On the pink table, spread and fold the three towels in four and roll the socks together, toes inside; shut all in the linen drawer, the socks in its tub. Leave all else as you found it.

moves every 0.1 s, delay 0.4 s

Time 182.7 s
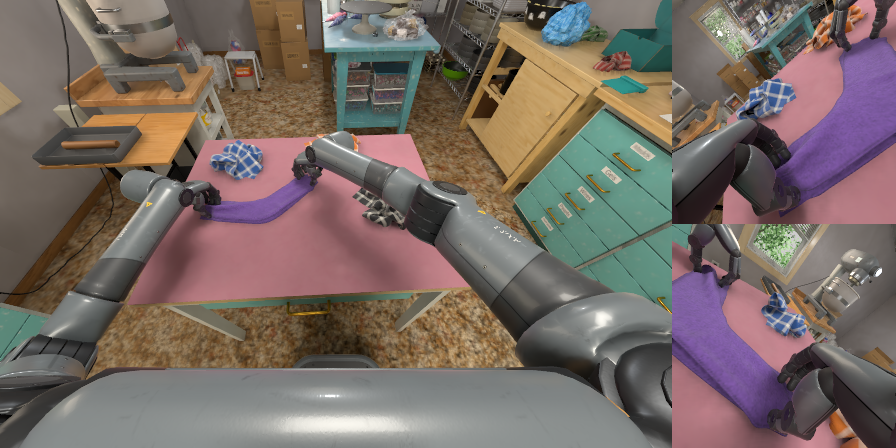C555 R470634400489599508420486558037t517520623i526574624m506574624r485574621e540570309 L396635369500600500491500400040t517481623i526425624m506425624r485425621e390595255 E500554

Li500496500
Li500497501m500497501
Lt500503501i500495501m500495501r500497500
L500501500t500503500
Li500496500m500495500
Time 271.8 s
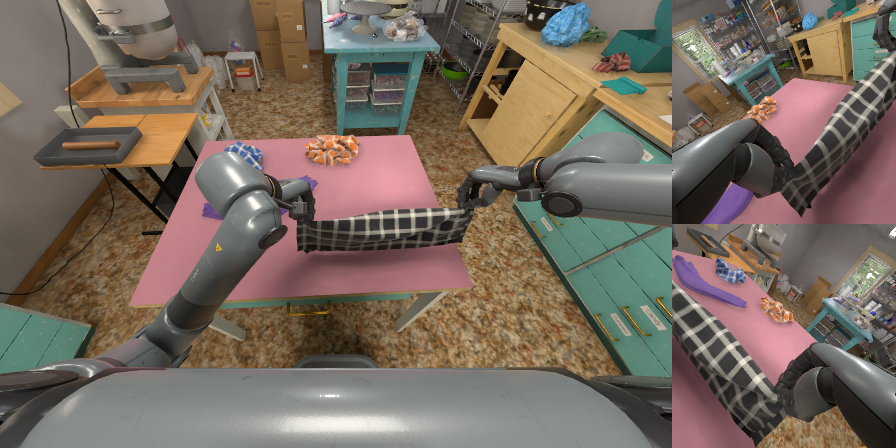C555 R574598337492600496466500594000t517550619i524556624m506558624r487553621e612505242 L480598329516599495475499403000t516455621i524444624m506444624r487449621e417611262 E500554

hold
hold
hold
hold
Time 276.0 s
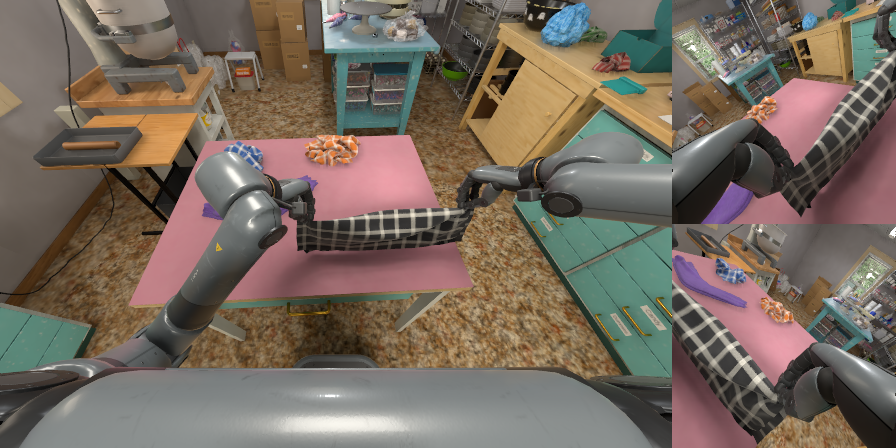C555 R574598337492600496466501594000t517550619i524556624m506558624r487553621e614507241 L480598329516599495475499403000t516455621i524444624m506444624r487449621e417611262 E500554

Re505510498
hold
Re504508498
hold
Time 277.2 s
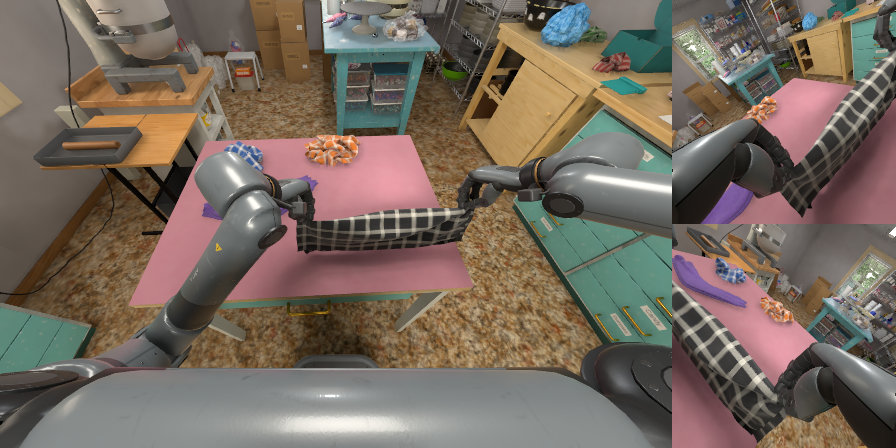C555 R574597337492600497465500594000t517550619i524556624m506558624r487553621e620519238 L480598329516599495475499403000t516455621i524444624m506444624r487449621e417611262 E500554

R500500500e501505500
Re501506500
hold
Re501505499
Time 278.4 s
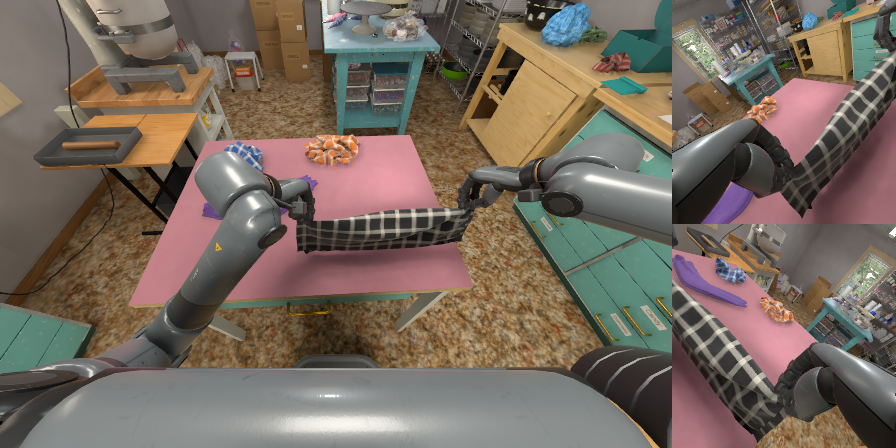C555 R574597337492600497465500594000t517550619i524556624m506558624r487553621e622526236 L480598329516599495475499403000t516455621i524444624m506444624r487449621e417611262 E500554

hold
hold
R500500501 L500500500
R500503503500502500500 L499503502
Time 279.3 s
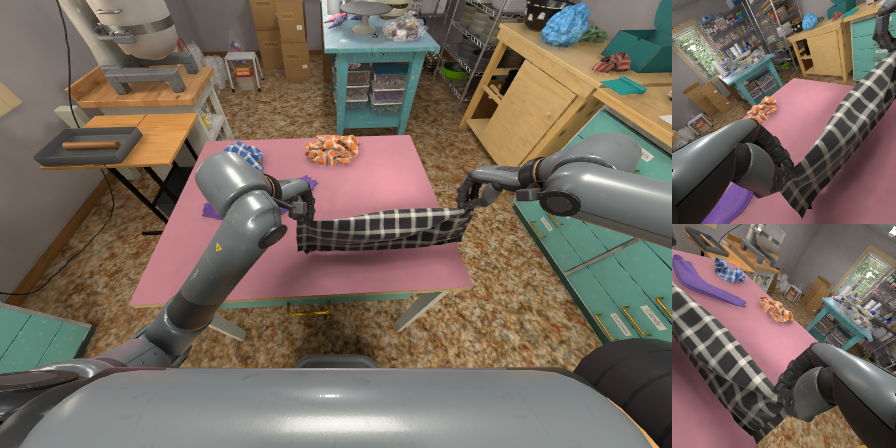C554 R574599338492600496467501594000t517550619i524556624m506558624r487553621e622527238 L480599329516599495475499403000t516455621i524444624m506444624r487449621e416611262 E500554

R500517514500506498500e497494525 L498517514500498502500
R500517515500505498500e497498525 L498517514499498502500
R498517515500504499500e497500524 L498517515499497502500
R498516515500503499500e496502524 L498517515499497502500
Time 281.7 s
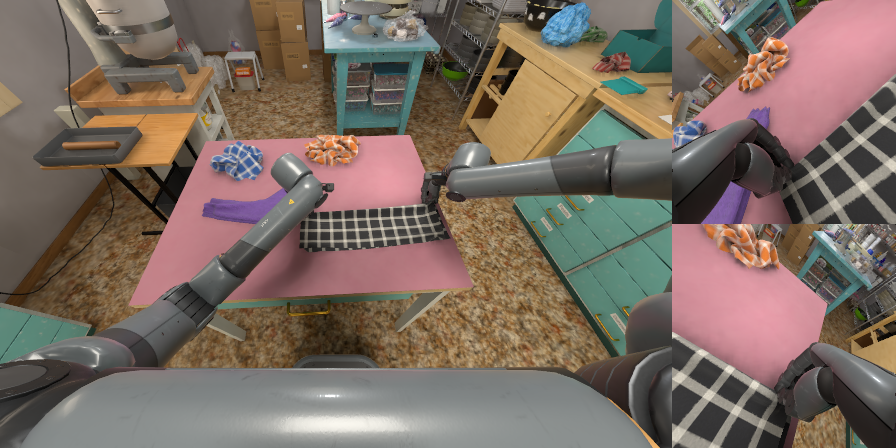C555 R572635373500598478500522598000t517550619i524556624m506558624r487553621e605532292 L476635364500598478501478402000t516455621i524444624m506444624r487449621e426606279 E500554

R500497500t503512495i499488495m500493497r500502500 L500497500t504482491i499513494m500507497r500498500
R500496500t501494502i500500499m500500499r499508500e498495501 L500496500t502501499i500501498m500498499r499491500
R500497500t500486504i500503501m500501500r499507500 L500497500t501509502i500498500m500498500r499493500
R499497500t500478504i501509501m500508500r499509500 L500497500t501516503i501492501m500492501r499490500
R500497500t500487503i500504501m500503501r500502500 L500497500i500494501m500495501r500496500
R500497500t500490501i501507500m500506500r499506500 L500497499t500512501i501492501m500492501r499492500
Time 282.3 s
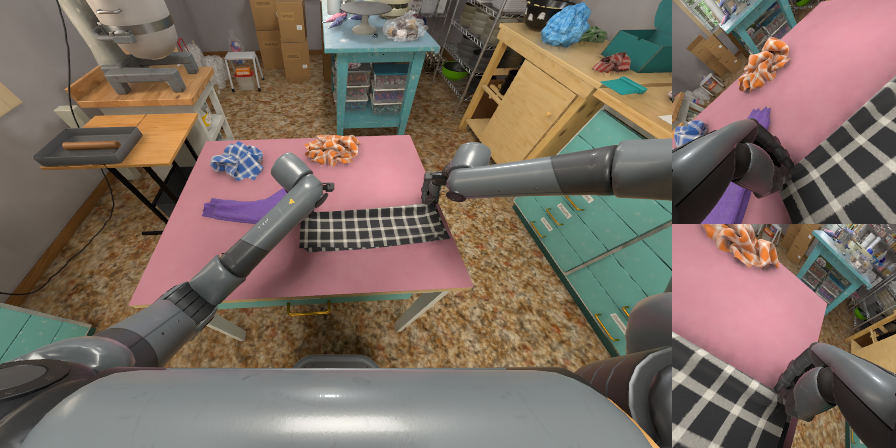C555 R572634373500598479500521598000t517549619i524556624m506558625r487554621e604530291 L476635364500598478501478402000t516455621i524444624m506444624r487448621e426606279 E500554

R500497500t500490500i501509500m500509500r499510500 L500498499t500511500i501490500m500490500r499490500
Ri501509500m500510500r499510500 L500499500r499490500
hold
Rt500497500
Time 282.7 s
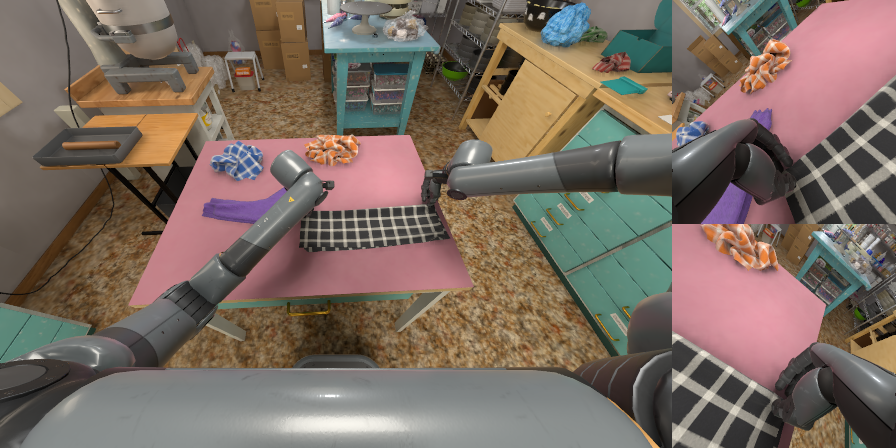C555 R572633373500598479500521598015t517531624i525563625m506563625r486562621e604530291 L476633364500598478501478402016t517469624i525437625m506437625r486438621e426606279 E500554

Ri500501500
R500499500 L500499500t500501500i500499500m500499500r500499500
R500494500501500500500 L500493501500501500500
R500487502503500500500 L500486503501503500500t500502500i500498500m500498500r500498500
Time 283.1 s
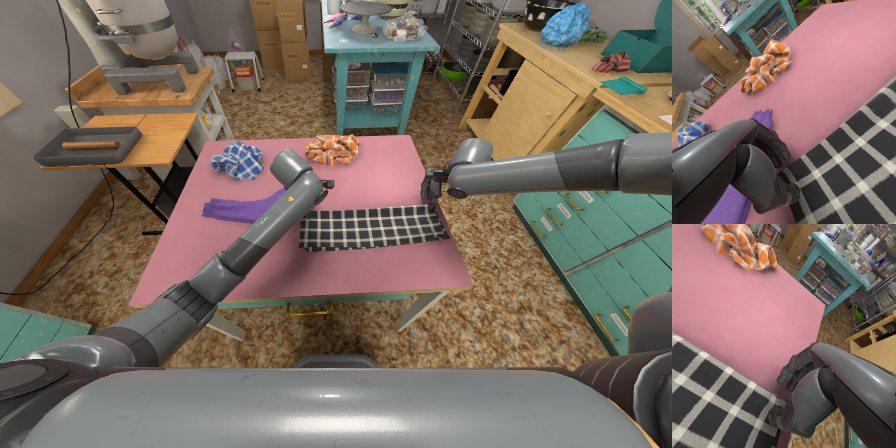C555 R572632373500598479500521598034t517522623i526572625m506573625r485573621e604529291 L476633364500598478501478402034t517479624i526428625m506428625r485427621e426606280 E500554

R500479504504500500500 L500478504502505500500t500502500i500498500m500498500
R500473505505500500500 L500474504503508500500t500502500i500498500m500498500r500498500
R500474506507500500500 L503479501504511499500t500504500i500497500m500497500r500497500
R500480506507499500500 L507486498505514498500t500502500i500498500m500498500r500498500
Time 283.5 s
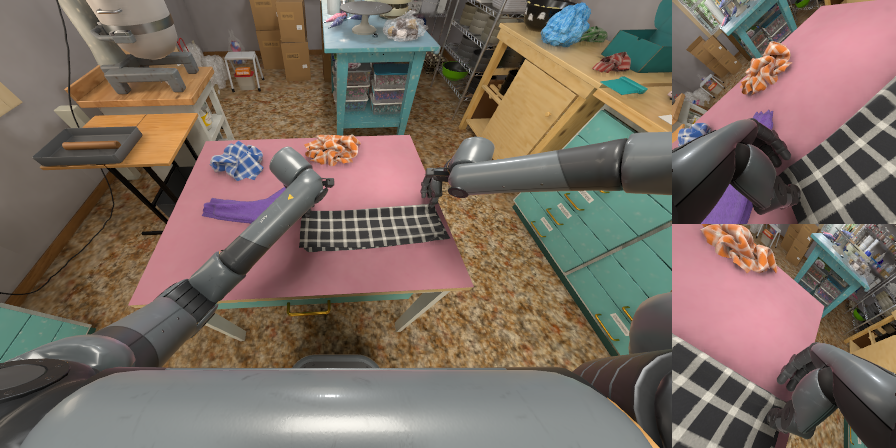C555 R572630373500598481500519598035t517521623i526572625m506573625r485573621e605528290 L476630365499598479498479402036t517480624i526427625m506427625r485426621e426605281 E500554

R502484506506498500500 L511491496504516498500t500504500i500496500m500496500r500496500
R502487506505498500500 L514493495504516498500t500502500i500498500m500498500r500498500
R502490506504498500500 L517494494504516498500t500505500i500496500m500496500r500496500
R502491505504498500500 L519496493504516498500t500502500i500498500m500498500r500499500
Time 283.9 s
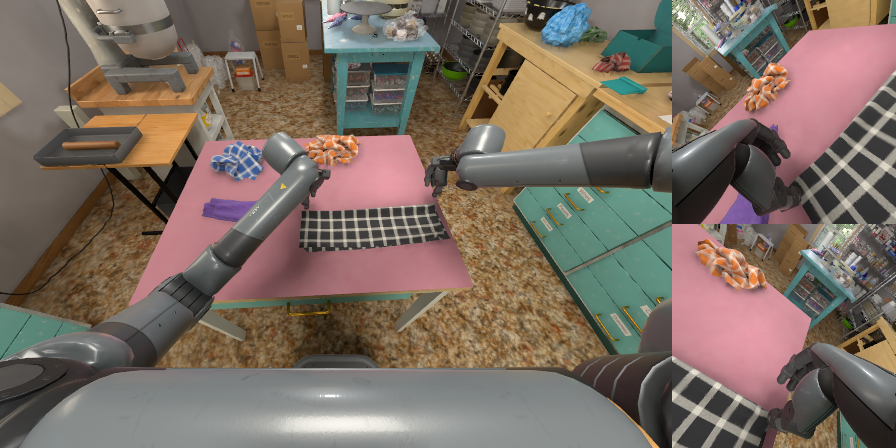C554 R572619376500599490499510599035t517521623i526572625m506573625r485573621e608526285 L477621366497599485482485403043t517483624i526424625m506424625r485423621e424603282 E500554

R503492505504498500500 L521496493504516498500t500504500i500496500m500496500r500496500
R503493504504498501500 L521497492503516498500t500502500i500498500m500498500r500498500
R502494505504498501500 L522497492503516498500t500505500i500496500m500496500r500495500
R502494505504498500500 L523497492502516498500t500502500i500498500m500498500r500498500
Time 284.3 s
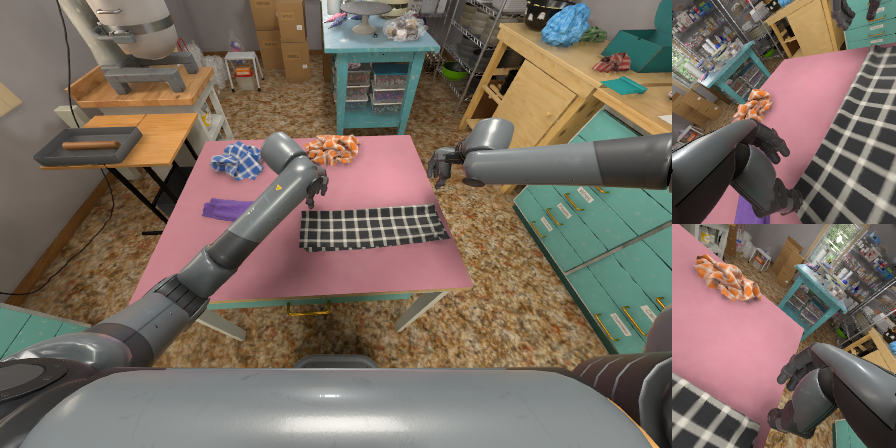C555 R573614379500600497496503600035t517521623i526572625m506573625r485573621e610525283 L485618363497600492458492410050t517487624i527420625m506420625r484420621e423603282 E500554

R502493505504498500500 L523498493502516498500t500504500i500496500m500496500r500496500
R501493505504498500500 L523499493502517498500t500502500i500498500m500498500r500498500
R501493506505498500500 L523500493501517498500t500504500i500496500m500496500r500496500
R500493506505498501500 L522500494500516499500i500498500m500498500r500498500
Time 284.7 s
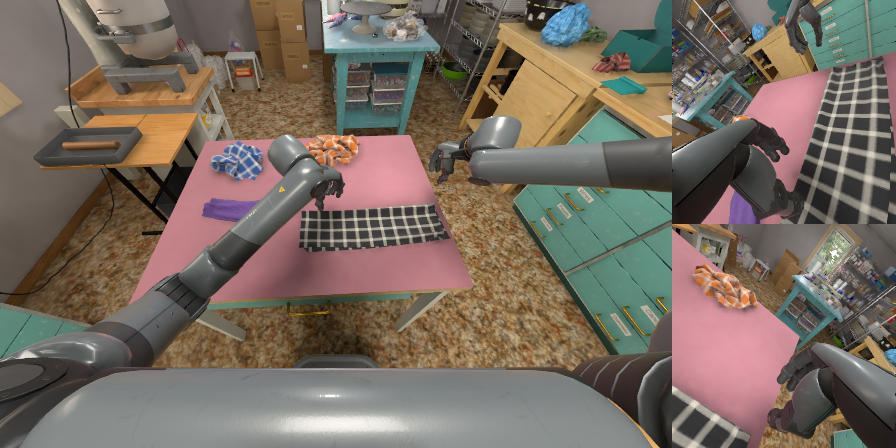C555 R574611382500600503493497600035t517521623i526572625m506573625r485573621e611525281 L494617360498600497437497423058t517490624i527416625m506416625r484416621e423602283 E500554

R500492506505498501500 L523501495500516499500t500503500i500497500m500497500r500497500
R500492506505498501500 L523502495500517499500t500503500i500497500m500497500r500497500
R500493506504498501500 L523502494500517499500
R500493506504498501500 L523502495500516499500t500503500i500498500m500498500r500498500
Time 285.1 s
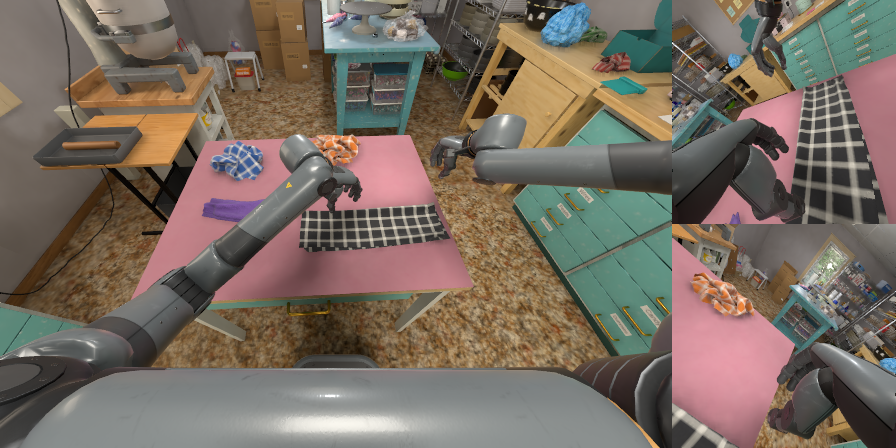C555 R574608384499599510490490599035t517521623i526572625m506573625r485573621e612526280 L505617357500600499419499441065t517494624i527413625m506412625r484412621e426601286 E500554

R500493506505497501500 L523504495500516499500
R501494506505497500500 L523504495500516499500i500498500m500498500r500498500
R500495505504498500500 L522504495500515499500
R500496505503499501500 L519504496500513499500t500501500
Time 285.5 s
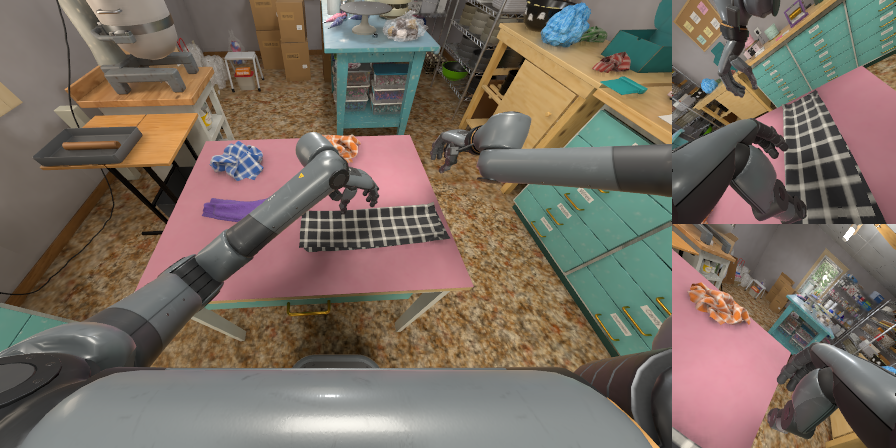C555 R574605387497599517487483598035t517521623i526572625m506573625r485573621e613527279 L515618355500600499407500464070t516497624i528410625m506410625r483409621e430598291 E500554

R500497504503499501500 L513503497500509500500
R499497503 L509502498500506500500
R500499501501499500500 L505501499
hold
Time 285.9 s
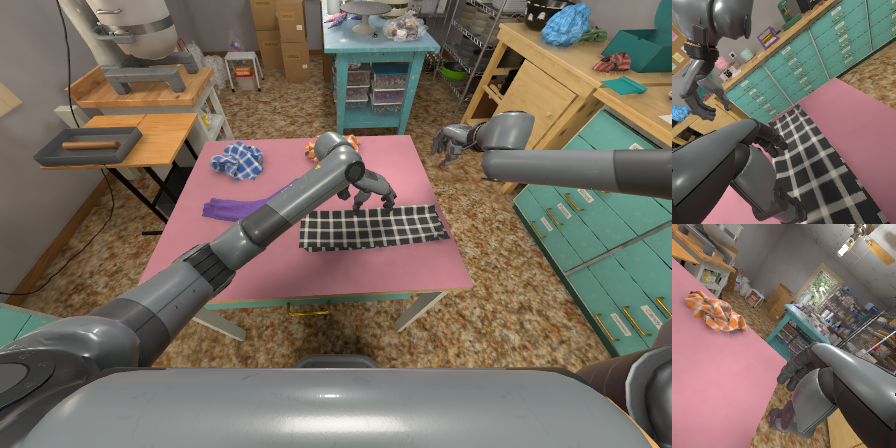C555 R574602390496597523484477596035t517521623i526572625m506573625r485573621e613529278 L525620353501600499401501487074t516498624i528408625m506408625r483408621e436594295 E500554

hold
hold
L499504500t501498500i500501500r500501500
L499508499t501493500i500503500m500502499r500502500
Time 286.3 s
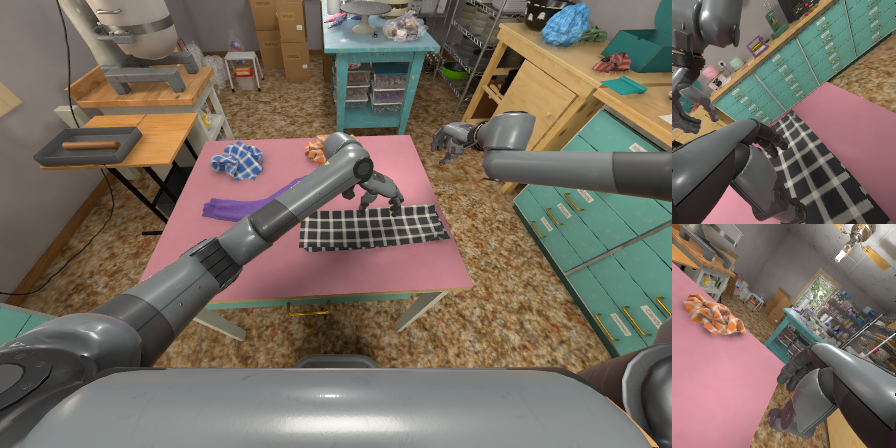C555 R574602391495597525483475595035t517521623i526572625m506573625r485573621e614529278 L528620353501600499400501492074t516499624i528408625m506408625r483408621e439593296 E500554

L498513499t500499500i500501500m500501500
L498516499500501499500t500492500i500505500m500504500r500503500
L498517499t499500500i500502500m500502500
L499516500t500496500i500502500r500502500
L499512500t500502500m500501500
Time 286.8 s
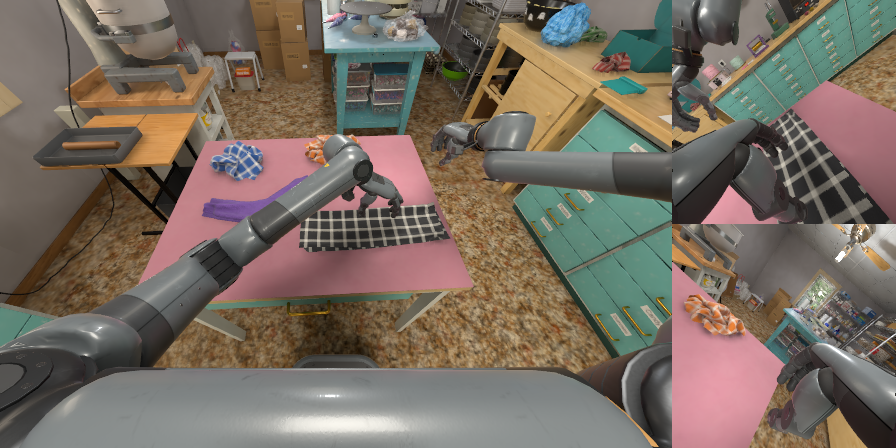C555 R574602391495597525483475595035t517521623i526572625m506573625r485573621e614529278 L527623352501600499400501492069t517495624i528410625m506409624r483409621e438594295 E500554

L499508499r500501500
L499504499
hold
L500500500
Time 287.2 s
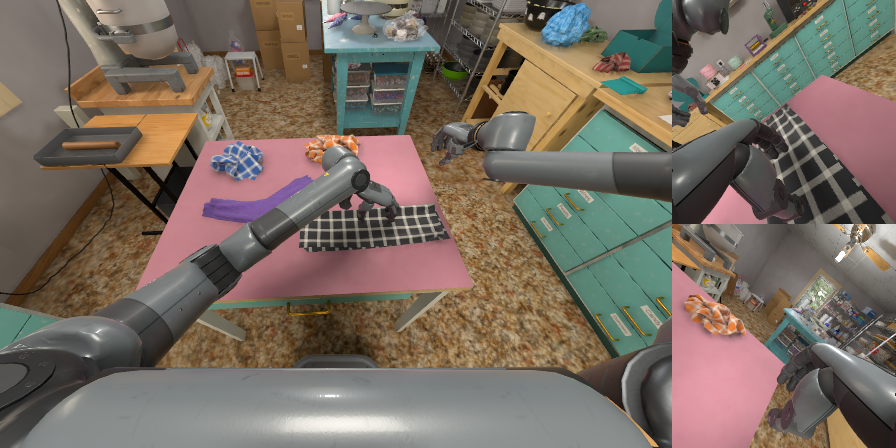C555 R574602391495597525483475595035t517521623i526572625m506573625r485573621e614529278 L527630352502600499400502493064t517492624i527412625m506411624r484411621e438596294 E500554

hold
L500501500
L500504500
L500508500
L500510499
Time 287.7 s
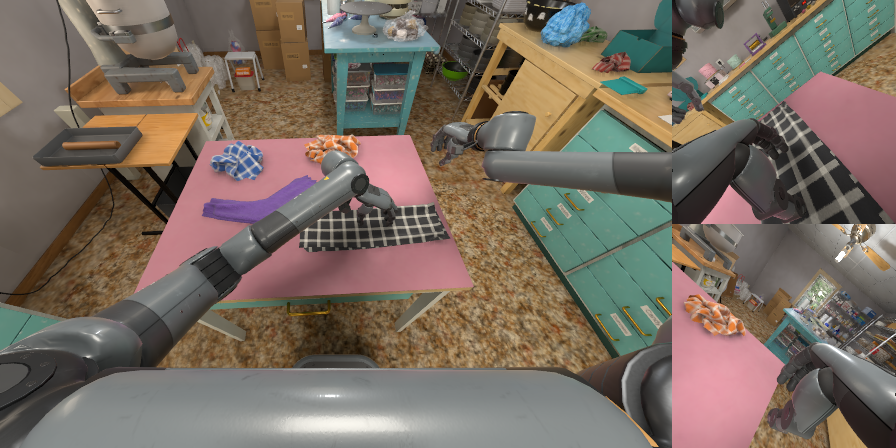C555 R574602391495597525483475595035t517521623i526572625m506573625r485573621e614529278 L526632352502600499400502493065t517494624i527412625m506412625r484412621e438597293 E500554

L500510499
L500510500
L500509500
L500507500
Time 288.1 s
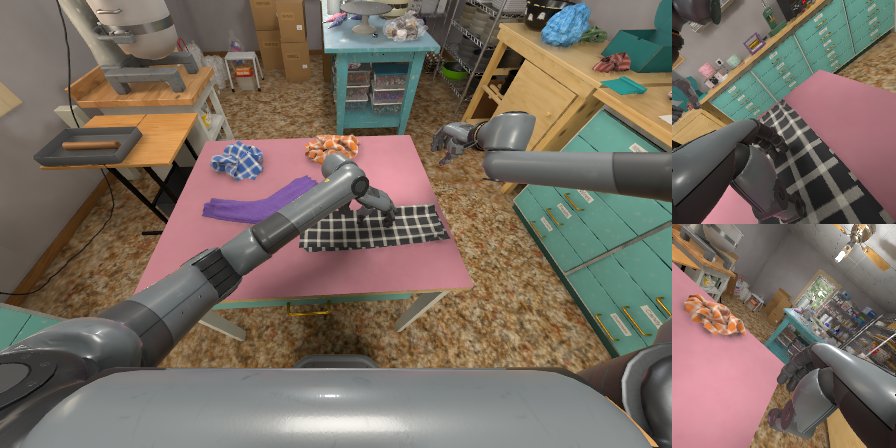C555 R574602391495597525483475595035t517521623i526572625m506573625r485573621e614529278 L526635352502600499400502493065t517494624i527412625m506412625r484412621e438597293 E500554

R500500500 L499507500
L499506500
L498505500t501499500
hold
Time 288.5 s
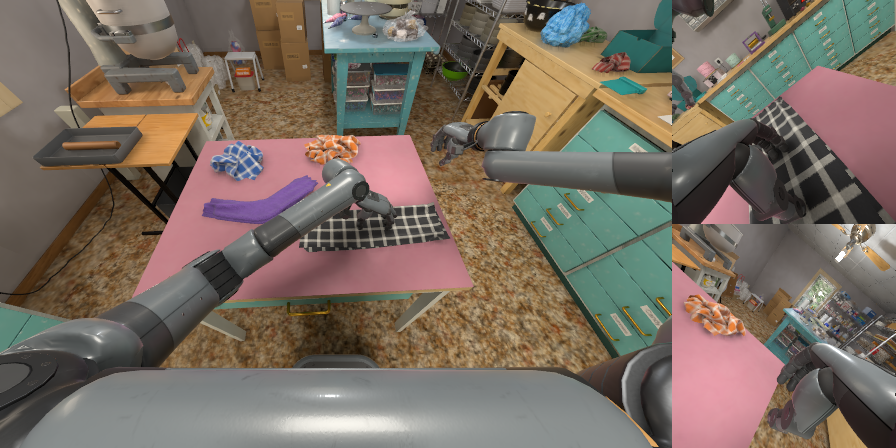C554 R574602391496597525483475595035t517521623i526572625m506573625r485573621e614530279 L527637353502600499400502493066t516495624i527412625m506413624r484412621e439598293 E500554

L499504500t501498500
hold
hold
Lr500504500
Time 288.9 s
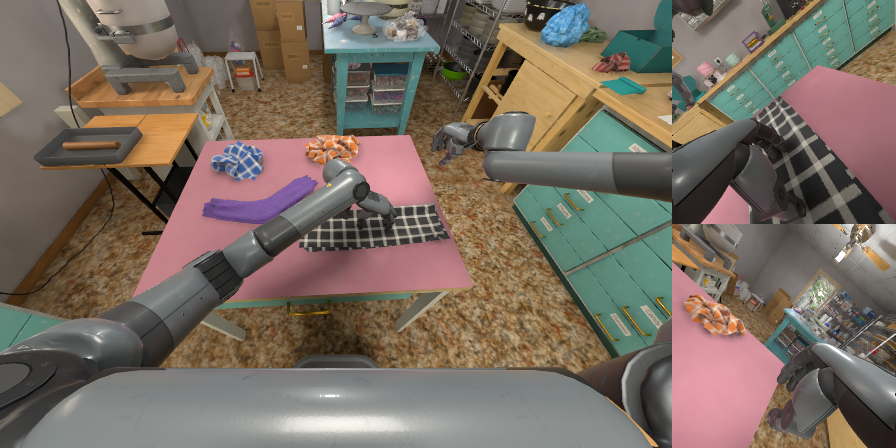C554 R574602391495597525483475595035t517521623i526572625m506573625r485573621e614529279 L527637352502600499400502493066t517495623i527413625m506413624r484412621e439598292 E500554

Lt501489500i500505500m500503500r501506500
Lt501479499i499511500m500506500
Lt502473497i499514499m500508499
Lt502469495i499516498m500511499r500504500
Lt502479496i499512498m500510499r501508500
Lt501492498i500507499
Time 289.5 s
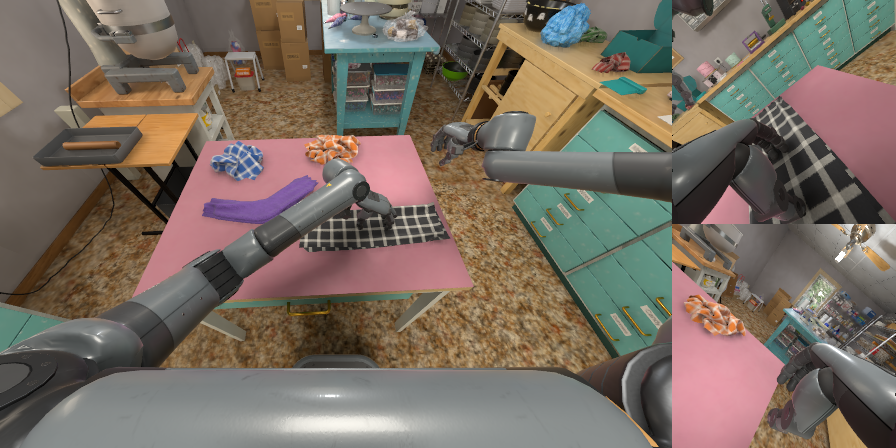C554 R574602391496597525483475595035t517521623i526572625m506573625r485573621e614529279 L527637352502600499400502493058t517491624i527417625m506414624r484417621e439598292 E500554

Lt499509502i500498500m500501500r500502500
L497503500t498520504i501491501m500496501r500496500
Lt499522503i501490501m500494501
Lt499519502i501490501m500495501
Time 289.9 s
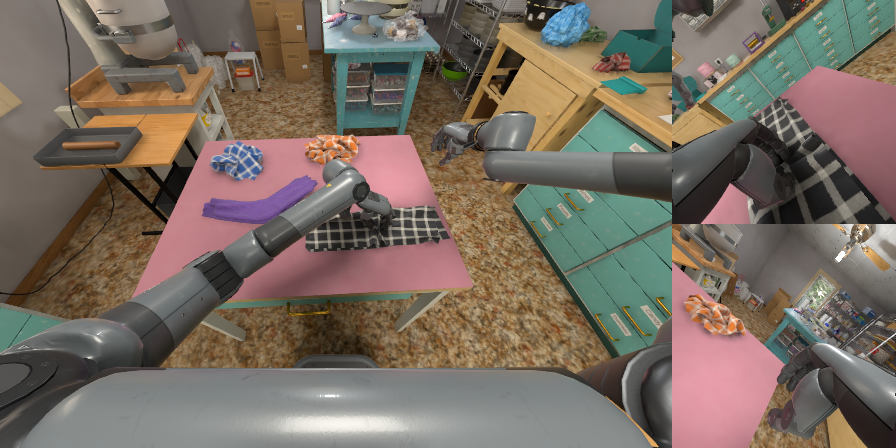C554 R574602391495597525483475595035t517521623i526572625m506573625r485573621e614529278 L527638352502600499400502493018t519462619i526431623m506425623r485424621e438598292 E500554

Lt499517502i501493501m500496501
Lt499515501i500496501m500497501r500499500
Lt500514501i500501500
Lt500502500i500500499m500499500r500503500
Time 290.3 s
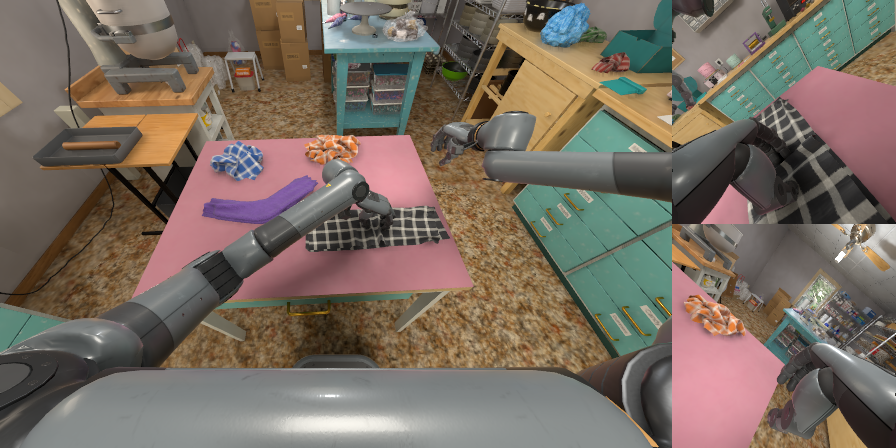C554 R574602391495597525483475595035t517521623i526572625m506573625r485573621e614529279 L527638352502600499400502493041t517479622i526421624m506421624r485421621e439598292 E500554

Lt501491499i500504499m500502499r500504500
Lt501481497i499508499m500505499
Lt502473495i499513499m500508499
Lt503468491i499515498m500510499r500502500
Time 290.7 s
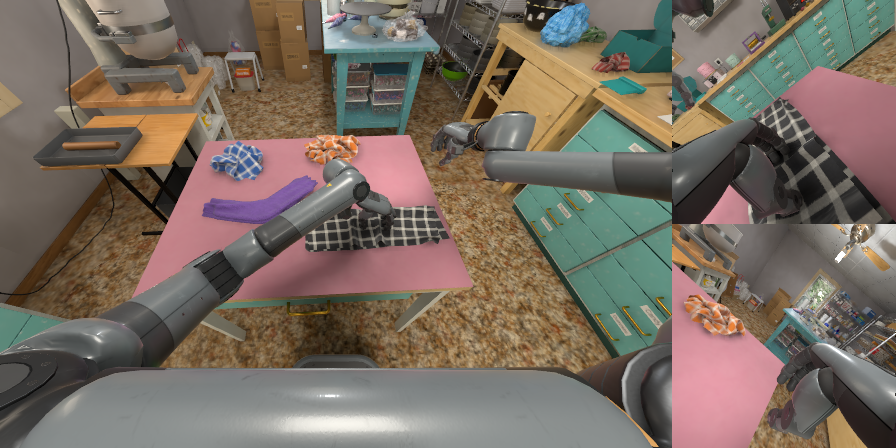C554 R574602391495597525483475595035t517521623i526572625m506573625r485573621e614529279 L527637352502600499400502493051t517486623i527419625m506419625r485421621e439598292 E500554

Lt502480494i499512498m500509499r500504500
Lt500493499m500508499r501507500
L497503500t499505503i500501500m500505500r501507500
L497504500t499509505i500498502r501506500
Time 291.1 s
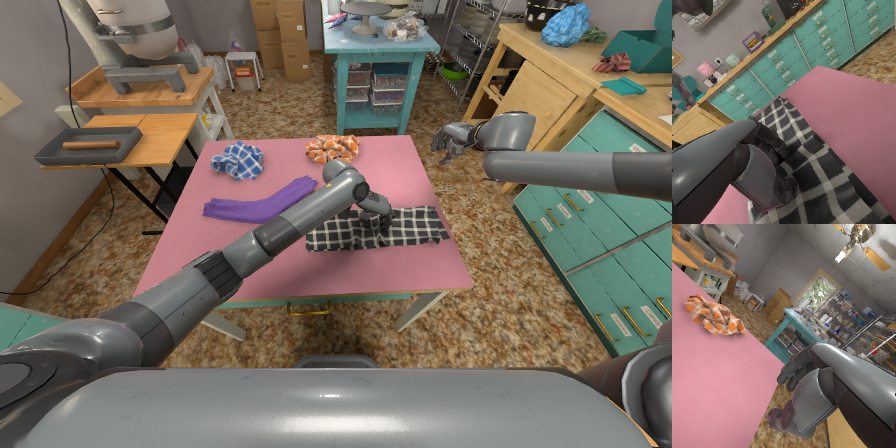C554 R574602391495597525483475595035t517521623i526572625m506573625r485573621e614529278 L527638352502600499400502493016t518460619i526430623m506425623r485424621e439598292 E500554

Lt499510504i500497502m500502501r500505500
Lt499508503i500496501
Lt499506502i500496501r500503500
Lt499506502m500501501r500501500
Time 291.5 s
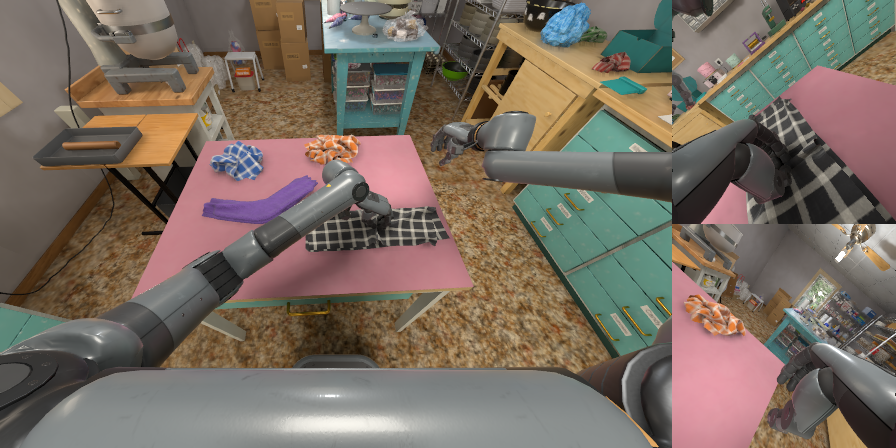C554 R574602391495597525483475595035t517521623i526572625m506573625r485573621e614529278 L527638352503600499400503493007t518457619i525436623m506431623r486432621e439598292 E500554

L498505500t499510502i500496501m500500501r500498500
Lt499514503i500496501m500498501r500495500
Lt499514503i500496501r499494500
Lt499514503i500496501m500497501
Lt499516502m500497501
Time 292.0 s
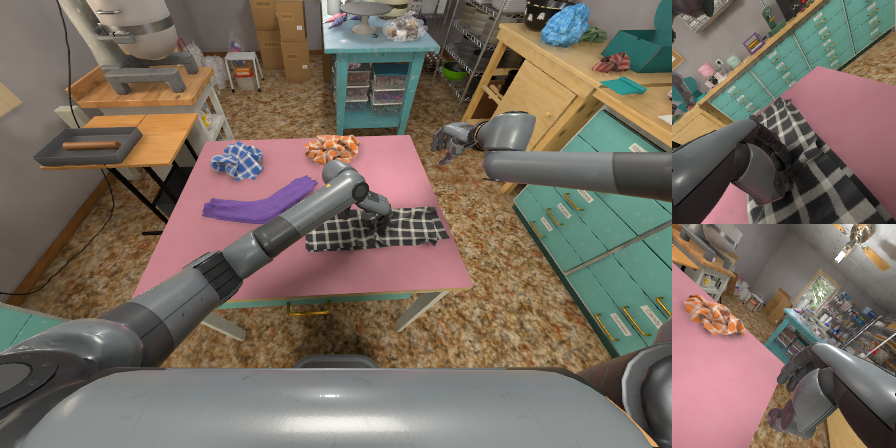C554 R574602391495597525483475595035t517521623i526572625m506573625r485573621e614529279 L527638352503600499400503493012t518462621i525435624m506432624r486436621e438598292 E500554

L497505501t499517502i500497501m500497501
Lt499517502i500497501
Lt500504501i500501500m500499500r501506500
L497505500t500495500i500504499m500502500
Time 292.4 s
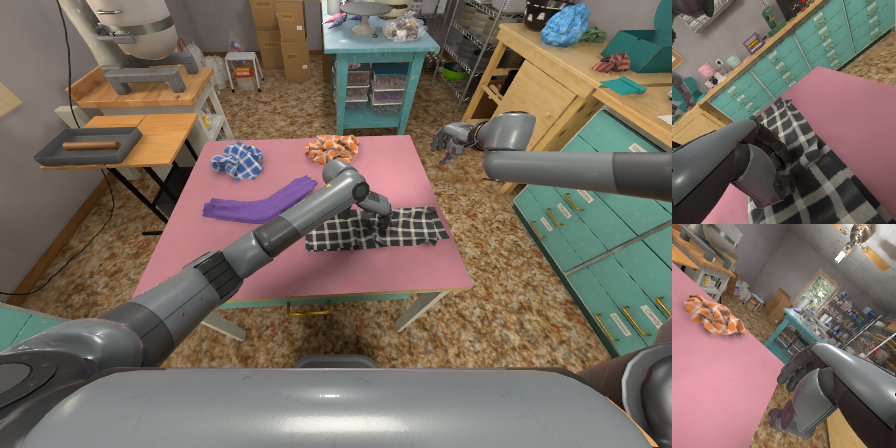C554 R574602391495597525483475595035t517521623i526572625m506573625r485573621e614529279 L527637352503600499400503493019t517467622i526431624m506431624r485430621e439598292 E500554

Lt501489498i499507498m500504499
Lt501485496i499509497m500505498
Lt502478493i499512497m500507498r500501500
Lt502481493i499510497m500507498r500502500
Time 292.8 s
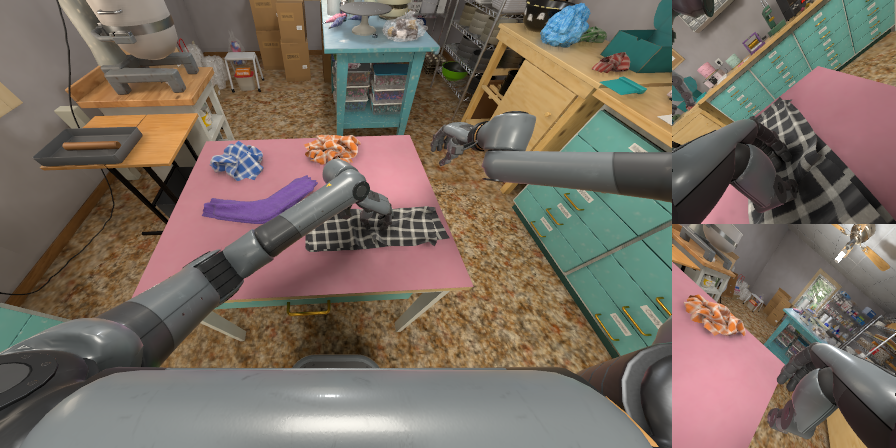C554 R574602391495597525483475595035t517521623i526572625m506573625r485573621e614529279 L527637352502600499400502493025t517472622i526431625m506430624r486432621e439598292 E500554

Lt502484493i499510497m500508499r500503500
Li499510497m500506499r500504500
L499503500t502489495i499509497
L499504500t502492497i499508498m500502500r500503500
